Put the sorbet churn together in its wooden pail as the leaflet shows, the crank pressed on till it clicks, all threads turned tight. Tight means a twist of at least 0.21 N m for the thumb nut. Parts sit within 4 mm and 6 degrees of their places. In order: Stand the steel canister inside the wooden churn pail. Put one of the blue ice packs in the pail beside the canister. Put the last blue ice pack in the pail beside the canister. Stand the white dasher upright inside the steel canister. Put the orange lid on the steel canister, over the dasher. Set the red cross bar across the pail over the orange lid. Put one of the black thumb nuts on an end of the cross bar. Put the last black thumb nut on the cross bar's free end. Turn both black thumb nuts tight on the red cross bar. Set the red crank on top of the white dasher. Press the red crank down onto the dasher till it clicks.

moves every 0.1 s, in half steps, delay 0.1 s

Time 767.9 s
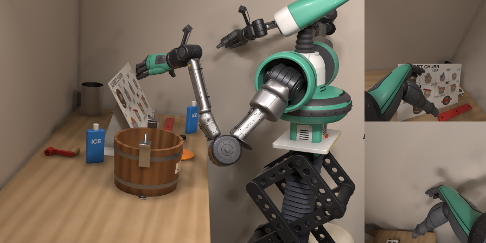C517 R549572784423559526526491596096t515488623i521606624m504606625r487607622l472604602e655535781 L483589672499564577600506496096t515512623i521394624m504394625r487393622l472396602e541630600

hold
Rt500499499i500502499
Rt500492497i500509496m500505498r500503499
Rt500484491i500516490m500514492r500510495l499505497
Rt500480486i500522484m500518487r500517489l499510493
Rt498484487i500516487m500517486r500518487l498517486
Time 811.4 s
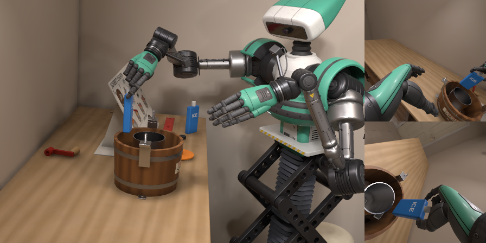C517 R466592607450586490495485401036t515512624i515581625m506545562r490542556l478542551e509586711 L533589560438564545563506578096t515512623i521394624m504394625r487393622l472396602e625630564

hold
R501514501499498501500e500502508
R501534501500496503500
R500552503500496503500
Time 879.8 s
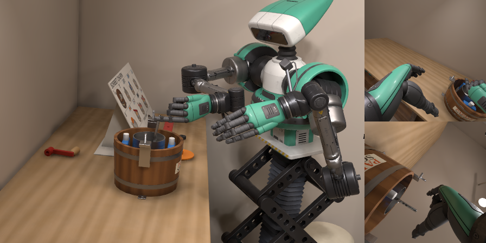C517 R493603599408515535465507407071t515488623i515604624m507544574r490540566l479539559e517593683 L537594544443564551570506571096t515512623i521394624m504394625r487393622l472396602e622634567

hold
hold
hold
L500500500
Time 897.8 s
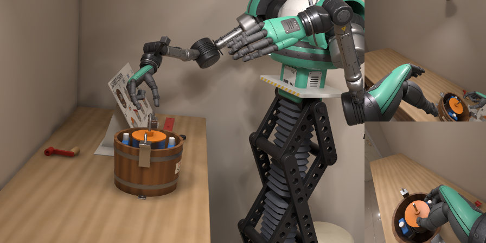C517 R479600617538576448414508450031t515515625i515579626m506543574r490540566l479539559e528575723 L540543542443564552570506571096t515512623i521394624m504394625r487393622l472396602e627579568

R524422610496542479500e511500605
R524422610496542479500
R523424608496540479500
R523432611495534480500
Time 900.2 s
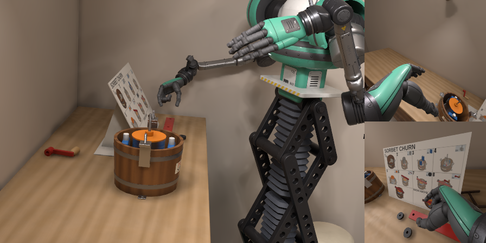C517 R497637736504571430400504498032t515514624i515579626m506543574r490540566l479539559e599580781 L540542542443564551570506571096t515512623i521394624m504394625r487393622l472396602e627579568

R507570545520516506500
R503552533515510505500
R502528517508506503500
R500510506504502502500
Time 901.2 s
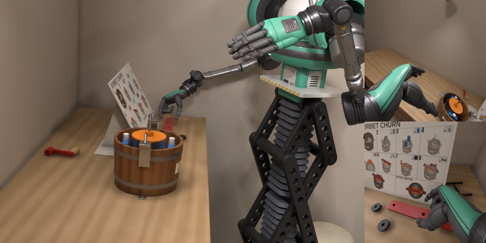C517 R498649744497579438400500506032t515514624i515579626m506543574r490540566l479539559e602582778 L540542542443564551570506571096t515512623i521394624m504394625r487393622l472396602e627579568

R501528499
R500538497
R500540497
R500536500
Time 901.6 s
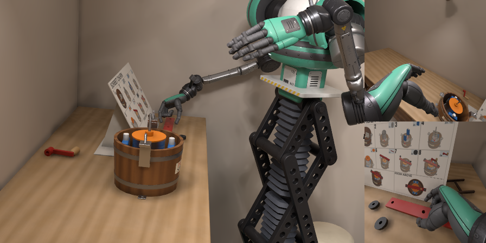C517 R498654743497579438400500506032t515514624i515579626m506543574r490540566l479539559e601584777 L540542542443564551570506571096t515512623i521394624m504394625r487393622l472396602e627579568

R501528501
R500516500
hold
R500500500
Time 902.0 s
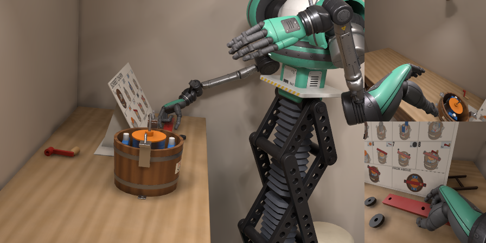C517 R498659743497579438400500506032t515514624i515579626m506543574r490540566l479539559e600587774 L540542542443564551570506571096t515512623i521394624m504394625r487393622l472396602e627579568

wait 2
Rt500506500i500495500
hold
Ri500494500
Rt500504500i500494500
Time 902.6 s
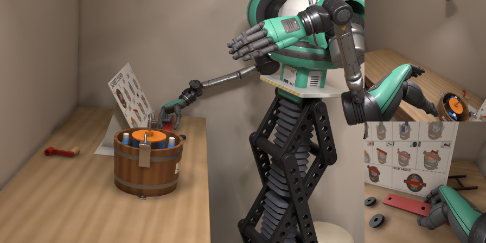C517 R498659743497579438400500506025t515519624i515575626m506543574r490540566l479539559e600587774 L540542542443564551570506571096t515512623i521394624m504394625r487393622l472396602e627579568

Rt500504500i500494500
Ri500498500
Rt499500500i500497499
Rt501512497i502485496m500500499r500500499l500500499
Rt502525493i504473492m500500497r500500497l500500497
Rt503534488i505466487
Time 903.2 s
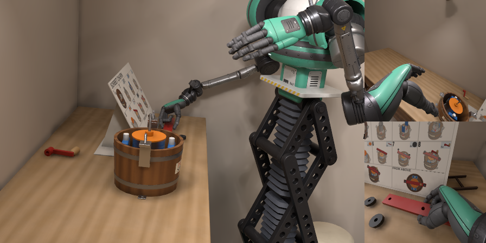C517 R498659743497579438400500506020t515522624i515571625m506543574r490540566l479539559e600587774 L540542542443564551570506571096t515512623i521394624m504394625r487393622l472396602e627579568

Rm500500497r500500497l501500497
Ri504467487m500500497r500500497l501501498
Rm500500497l501501498
R500492500m500500497r500500497l500500498
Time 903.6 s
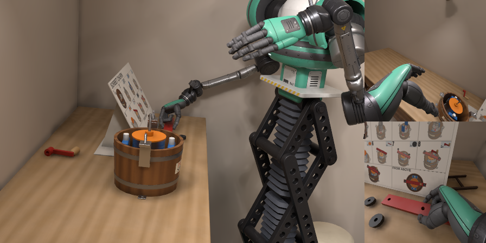C517 R498659743497579438400500506018t515523624i516570625m506543570r491540562l479540556e600587774 L540542542443564551570506571096t515512623i521394624m504394625r487393622l472396602e627579568

R500482500e504488516
R499466493t505533488m500500497r499500497l500500498
R499450484
R495440460m500500497r500501498l500501498
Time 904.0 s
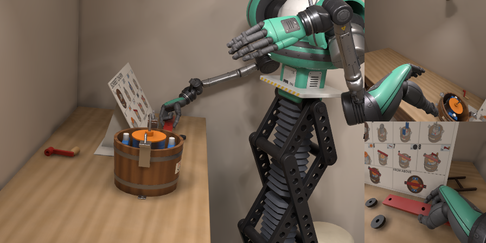C517 R498656743497579438400501506018t514523624i514570625m507543567r490540559l479540553e600585776 L540543542443564551570506571096t515512623i521394624m504394625r487393622l472396602e627579568

R491446429
R488452401
R485450388m500501499r499501499l500501499
R487444385
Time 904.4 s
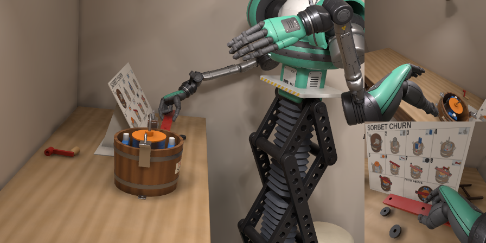C517 R496645728497579439400500506018t515523624i514570625m507543564r490541557l479541551e600584777 L540542542443564551570506571096t515512623i521394624m504394625r487393622l472396602e627579568

R490436391e499548438
R496430397m500501499r500502499e497546436
R498422400e489538442
R500418401
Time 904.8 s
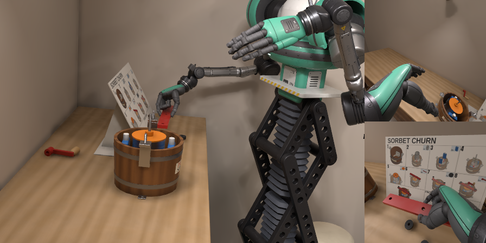C517 R494634708497579438400501506019t515523624i514570625m507545563r490542556l478542551e599592767 L540542542443564551570506571096t515512623i521394624m504394625r487393622l472396602e627579568

R500414401
R501416402
R501416402
R500418404
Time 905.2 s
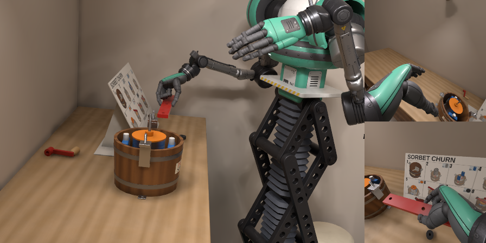C517 R494616685497579439400501506019t515523624i514570625m507545562r490543556l478542551e591600752 L540543542443564551570506571096t515512623i521394624m504394625r487393622l472396602e627579568

R500420401
R497428398499498501500e427512437
R493440394e415502448
R487456388e404492456
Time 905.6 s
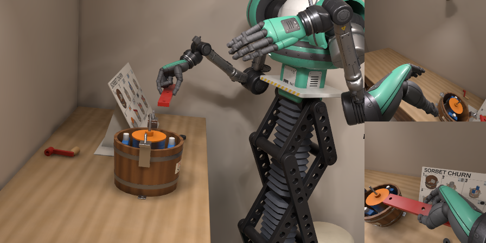C517 R494602667497579439400500506019t515523624i514570625m507545562r490543556l478542551e581603742 L540543542443564551570506571096t515512623i521394624m504394625r487393622l472396602e627579568

R483468384e398482456
R478480381e396474455
R476486379e404466448
R476490376497498500500e402454447
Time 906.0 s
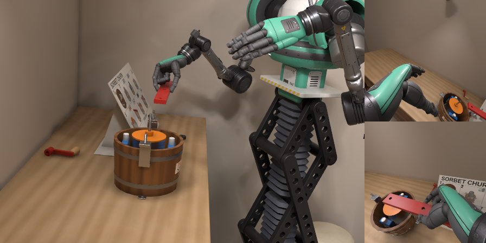C517 R490596644497579439400500505019t515523624i514570625m507545562r490543556l478542551e561600733 L540542542443564551570506571096t515512623i521394624m504394625r487393622l472396602e627579568

R476490373e400440446
R476492382e404432445
R476492393e422432441
R481498416e453450442
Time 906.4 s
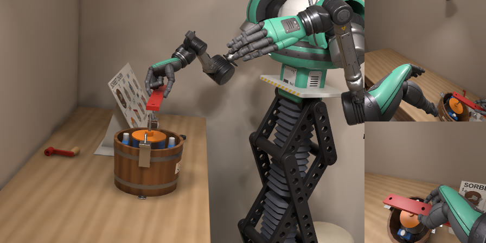C517 R485594618497579439400500505019t515523624i514570625m507545562r490543556l478542551e542589721 L540543542443564551570506571096t515512623i521394624m504394625r487393622l472396602e627579568

R487506440e483472453
R497518467t503533488
R499526487
R500526500
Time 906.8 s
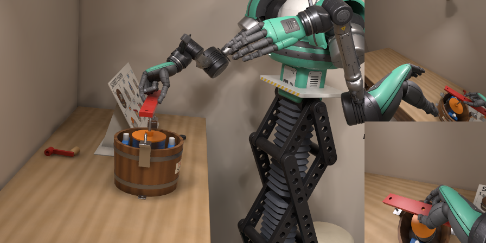C517 R482596605497579438400500505019t515523624i514570625m507545562r490543556l478542551e536582712 L540543542443564551570506571096t515512623i521394624m504394625r487393622l472396602e627579568

hold
hold
hold
hold
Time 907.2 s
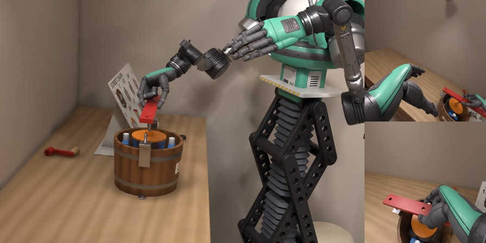C517 R482599605497578438400500505019t515523624i514570625m507545562r490543556l478542551e537583712 L540543542443564551570506571096t515512623i521394624m504394625r487393622l472396602e627579569

hold
hold
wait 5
R501500499
R501504499
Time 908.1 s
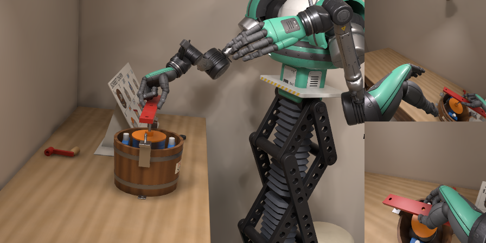C517 R482599605497578438400500505019t515523624i514570625m507545562r490543556l478542551e537583712 L540543542443564551570506571096t515512623i521394624m504394625r487393622l472396602e627579569

R501506499
R501506499
R501508499
R500510500
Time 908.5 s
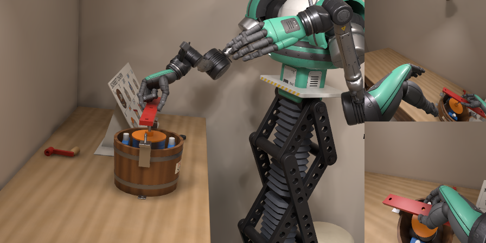C517 R482601604497578438400500505019t515523624i514570625m507545562r490543556l478542551e537583712 L540543542443564551570506571096t515512623i521394624m504394625r487393622l472396602e627579569

R501512501
R501510501
R501512501
R500510500
